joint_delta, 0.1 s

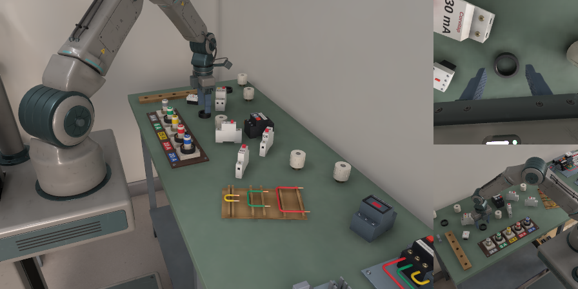R joints -40 46 -1 90 1 44 39, 500 364 841, 0 0 -100, 0 -100 0, 62. Torso joints 501. Base. Camera 137 -729 1378, 30 80 -52, 94 -35 0

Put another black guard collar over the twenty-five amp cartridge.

R500502500502500495500500 B500500500
